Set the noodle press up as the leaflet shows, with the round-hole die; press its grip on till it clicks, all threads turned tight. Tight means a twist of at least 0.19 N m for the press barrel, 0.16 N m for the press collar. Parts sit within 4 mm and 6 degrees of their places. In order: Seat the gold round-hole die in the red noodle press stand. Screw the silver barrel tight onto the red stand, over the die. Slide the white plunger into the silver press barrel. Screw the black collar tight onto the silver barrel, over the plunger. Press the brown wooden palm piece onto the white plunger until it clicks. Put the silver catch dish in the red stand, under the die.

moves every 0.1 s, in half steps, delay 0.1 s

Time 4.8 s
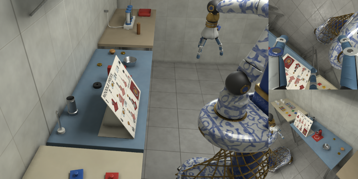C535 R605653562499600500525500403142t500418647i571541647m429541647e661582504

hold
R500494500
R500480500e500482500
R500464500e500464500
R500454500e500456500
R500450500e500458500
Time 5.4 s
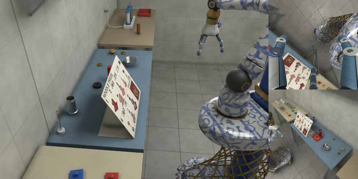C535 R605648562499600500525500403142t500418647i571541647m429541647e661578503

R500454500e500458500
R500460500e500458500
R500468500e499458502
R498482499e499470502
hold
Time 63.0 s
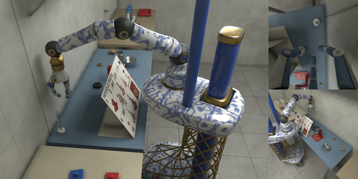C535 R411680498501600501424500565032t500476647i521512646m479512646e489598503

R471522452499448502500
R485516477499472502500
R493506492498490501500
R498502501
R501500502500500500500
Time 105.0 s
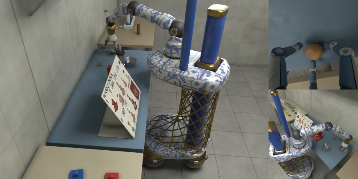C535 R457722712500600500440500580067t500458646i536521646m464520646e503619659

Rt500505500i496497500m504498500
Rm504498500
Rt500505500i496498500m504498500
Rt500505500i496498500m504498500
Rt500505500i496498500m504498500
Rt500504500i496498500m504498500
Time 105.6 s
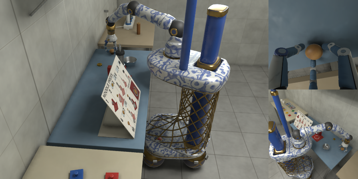C535 R457722713500600500440500580054t500466646i531518646m469518646e503620659

Rt500504500i496498500m504498500
Rt500504500i500500501m500501500
Rt500502500i501500500m499501500
Rt500514495i481489492m519489492
Rt500527487i463479478m536479479
Rt500536478i454474464m545474465
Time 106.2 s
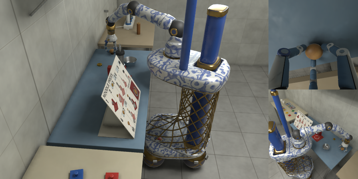C535 R457722713500600500440500580047t500471646i528516646m472517646e503620659

Rm544475466
hold
Rt500534480
hold
R500496500
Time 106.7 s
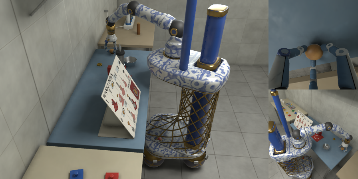C535 R457722713500600500440500580043t500474645i527516646m473516645e503620659

R501484498500496500500
R502468493500492500500
R508448472500486500500
R516434449500480500500
R521426427500474500500m545476467e512400444
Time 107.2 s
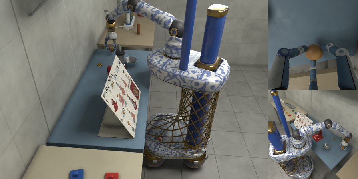C535 R458714708500600500434500575043t500474645i527516646m473516645e503612656

R523424411499470498500
R523422405499470498500
R523424405499470498500
R523424405499470498500
R523422403498470499500
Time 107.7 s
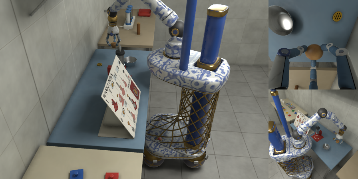C535 R464694685499600501416499555043t500474645i527515646m473516645e510586640

R520420402498470499500
R521422404499470498500
R521422404499470496500
R521422404499470496500
R519424404499470498500
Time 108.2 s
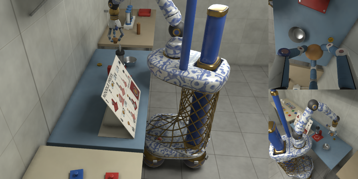C535 R470673659499600501404499529043t500474645i527515646m473516645e526567624

R520424400498470499500
R521428399498470499500
R521432399499470498500t500533481i454476464m545476466
R524440394499470498500
R525448392499470498500
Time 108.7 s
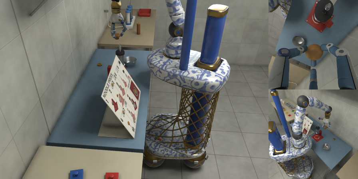C535 R475654632499600501400499502043t500474645i527516646m473516645e545557614

R528464393498472499500
R527482404498476499500
R519498432499482498500
R509508462499490498500
R504508486498496499500
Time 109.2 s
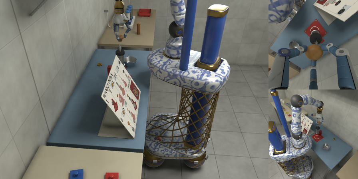C535 R481649608500600501402500480043t500474645i527516646m473516645e556555610

R503502497
hold
hold
R493502498
R491506497
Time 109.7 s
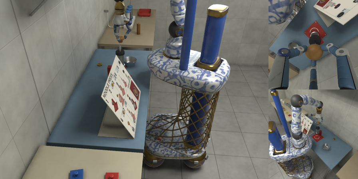C535 R481650607500600500402500479043t500474645i527516646m473516645e556555610

R493512496
R498514499
R500518500
R501522502
R500522500
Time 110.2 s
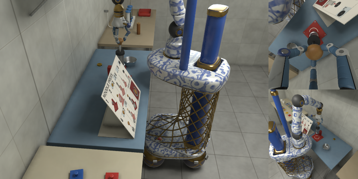C535 R480654607500600500402500479043t500474645i527516646m473516645e553555609

R500522500
R500524500
R500530500
R498530501t500533481i456475467m543474468
hold
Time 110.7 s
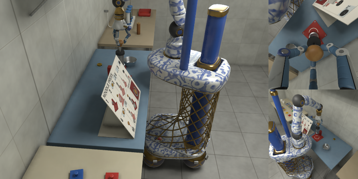C535 R480658607499600500402499479042t500475644i527515645m473515645e551555609

hold
Rt500523487i467483476m535482474
hold
R502498501
R502496501t500522486i467482474m535480472
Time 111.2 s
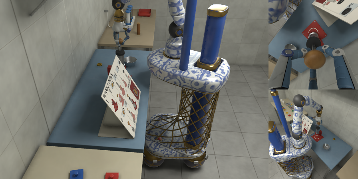C535 R480660607499600500402499479019t500486641i516508642m482509642e550556609

R502494501
R502488499
R504484499
R504486499
hold
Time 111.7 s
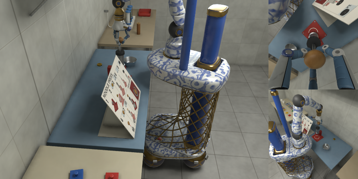C535 R480658607499600500402499479019t500486641i516508642m482509642e551555609

hold
hold
R502512501
R502526501
R502528501
R502520501
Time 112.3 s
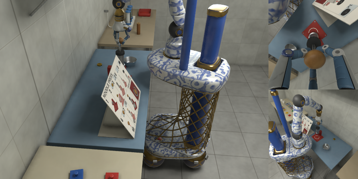C535 R480660607499600500402499479019t500486641i516508642m482509642e551556609

Rt500522485m535479471
R502504501
hold
hold
Rt500517489i473486482m528483480
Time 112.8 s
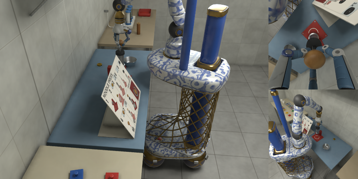C535 R480662607499600500402499479019t500486641i516508642m482509642e549556609

Rt500506497i490495495m511493495
Rt500499500i500500501m500500501
Rt500499500i501500500m500501500
Rt500499500i501500500m499501500
Rt500499499i501501499m499501499
Rt500493501i505503500m495503500
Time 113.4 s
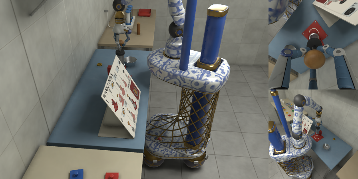C535 R481663607500600500402500479024t500483642i519509643m480510644e549556609

Rt500481503i514509502m487508502
Rt500478504i517511503m484510503
Rt500483503i513509503
hold
Rt500496501
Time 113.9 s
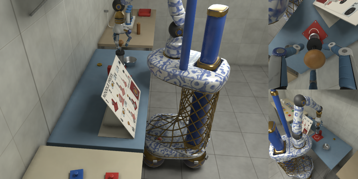C535 R481663607500600500402500479063t500461646i534519646m465519646e549556609

hold
hold
R500482500500498500500i501501500
R500462500499496502500
R502444499497494505500
R504434505495492506500
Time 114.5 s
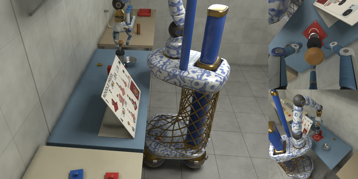C535 R481659607499600500403499478069t500457647i537521646m463521646e551555609

R511440524495490506500
R522458550496490507500t500503500i498499500m502499500
R532482578496490507500t500508500i493496500m507496500
R541502600496490507500t500512500i490494500m510495500
R540528605496490507500t500512500i490494500m510495500
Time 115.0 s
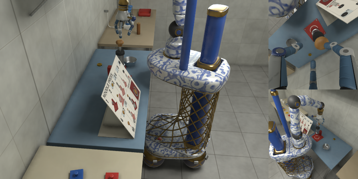C535 R485646617493600495405492469065t500460647i535520646m465520646e564554611

R540554603496488507500t500512500i490494500m510495500
R534576592496488507500t500505500i491495500m508495500
R529588581499490509500t500505500i496498500m504498500
R524598572499490509500t500501500
R520604567499490509500t500510497i491495496m509495496
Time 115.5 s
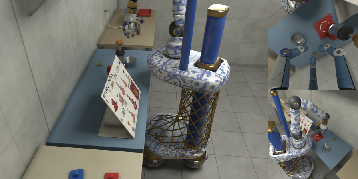C535 R495662642485598490410483460034t500475647i521512646m478513646e562554615

R520610565499490509500t500501500i499499500m501499500
R519610563499490509500t500505498i493496498m506496498e407536564
R519610561499490511500t500496501i503502502m497501502
R519608561499490511500
R520602559499490509500m497502502
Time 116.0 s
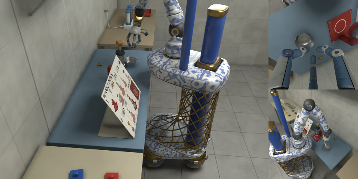C535 R500690659479597485416474452023t500480645i516510645m483510645e538562631

R516592554500492508500
R512570538500496506500
R506544521501498504500
R502520508
R501506502
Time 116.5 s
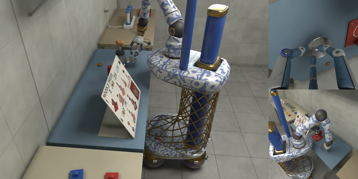C535 R505711671475595483421469448030t500477646i520512646m480512647e532576654

hold
hold
R498528501e489522520
R498554501e487540540
R501546502e494534535
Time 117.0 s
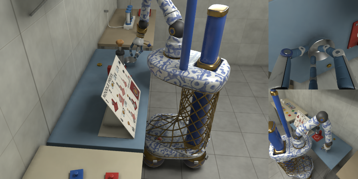C535 R505716671475595483421470447030t500477646i520512646m480512647e531578657

R502522501e500518519
R502508499e500506508
R500502500
Ri500499500
Rt500502500i498498500m503498500
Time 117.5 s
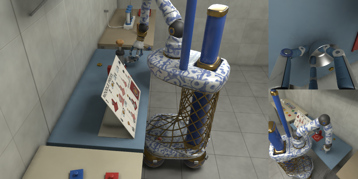C535 R505721671475595483421470447030t500477646i520512646m480512647e530583662

Rt500504500i496497500m505497500
hold
Rt500504500i496498500m505497500
Rt500504500i496498500m505497500
Rt500504500i496498500m505497500
Rt500504500i496497500m505497499
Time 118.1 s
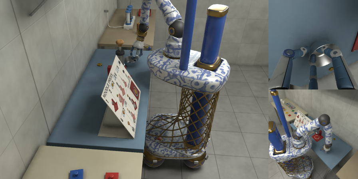C535 R505721671475595483421470447018t500482646i515509647m486508647e530583662

Rt500504500i496497500m505497499
Rt500504500i496497500m505497500
Rt500504500i495497500
Rt500499500i495497500m504497500
Ri495497500
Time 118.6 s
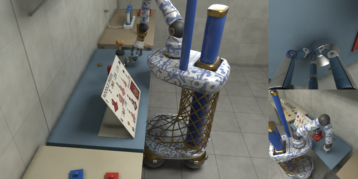C535 R505721671475595483421470447006t500487647i509506647m493505647e530583662

Rt500504498i495497497m505496497
Rt500513494i487492490m514492490
Rt500519490i479488483m522488483
Rt500520489i477487481m523487481
Rt500518490i478487482
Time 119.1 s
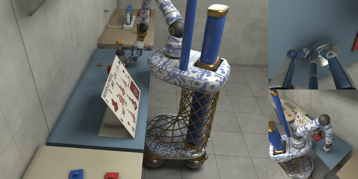C535 R505721671475595483421470447000t500489646i506504646m495503646e530583662

Rm522487482
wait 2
R500486500500494500500
R498474494500486500500
R492466475500478500500
R483464453501472498500
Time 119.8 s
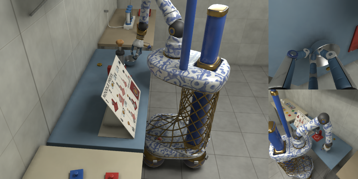C535 R504717670476595482424470442000t500490646i506504646m496503646e530581659

R475470424501470498500
R467480399500470500500
R464490390498470501500e478486448
R462498388498470501500e470494449
R457506388498468501500
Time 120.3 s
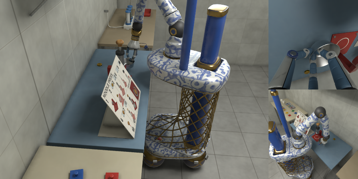C535 R497712647482596477443471423000t500490646i506504646m496503646e526575646

R457512392498470501500
R458518404498476501500
R464518415498480501500
R474514435498488501500
R483508457
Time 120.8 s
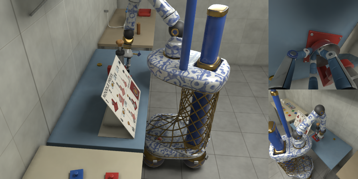C535 R486716621489595473463470412000t500490646i506504646m496503646e516578635

R492504480
hold
hold
hold
R501504502
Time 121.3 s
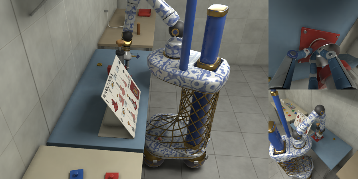C535 R484717617489595472463470412000t500490646i506504646m496503646e514579633

R501508502
R499510502
R501508502
Ri478487482
R500500500
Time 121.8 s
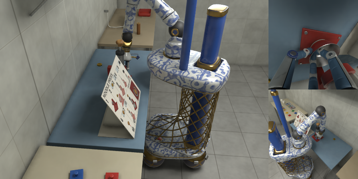C535 R484719617489595472463470412000t500490646i506504646m496503646e513581636

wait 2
Rt500513493i483490488m517490488
Rt500505498i494496497m506497497
R500500500t500499500i501500500m499500500
Rt500499500i501500500m499500500
Rt500498499i501500499m498500499
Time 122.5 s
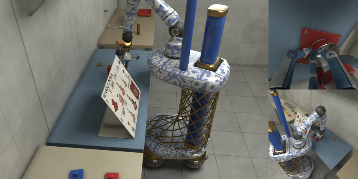C535 R484719617488595472463470412003t500488646i508505647m495504647e513581636

Rt500498499i501501499m498501499
Rt500495500i506503500m493503500
Rt500489500i510506500m486508500
Rt500491501m488507501
Rt500496500m493504500
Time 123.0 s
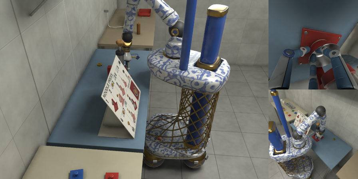C535 R484719617488595472463470412020t500479646i514509646m485508646e513581636

Rm498501501
Rt500501500i502501500
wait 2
R501486504
R505472509e514476477
R509462516e523468472
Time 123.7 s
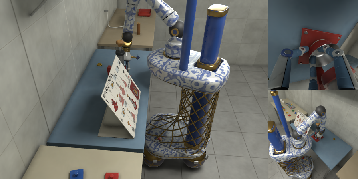C535 R484718617488595472463470412028t500478646i519511646m481511647e513580635

R513454528t500497501i503501501m497502500e532464475
R522444545500498500500t500491501i508504501m492505500e545460482
R528438563t500486500i512507500m487507500e551458489
R526432563t500483500i515509500m485509500
R519430557m488507500
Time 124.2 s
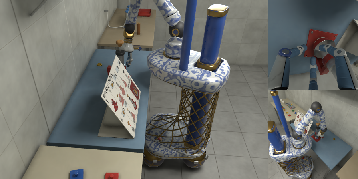C535 R489704627488595472464469412044t500469647i526515647m475515647e523570630

R515448541i507504500
R510470526
R504486513
hold
hold
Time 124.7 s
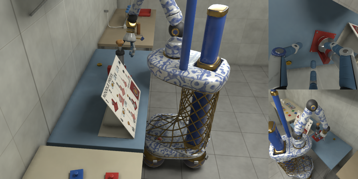C535 R492693637488595472464469412069t500458647i537521647m463522647e533564628

hold
hold
hold
hold
hold
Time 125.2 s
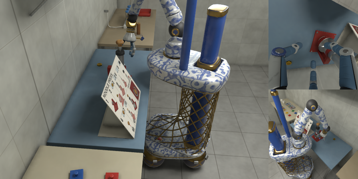C535 R492693637488595472464469412069t500458647i537521647m463522647e533564628

hold
hold
hold
hold
hold
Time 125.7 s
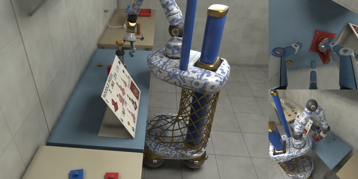C535 R492693637488595472464469412069t500458647i537521647m463522647e533564628

done
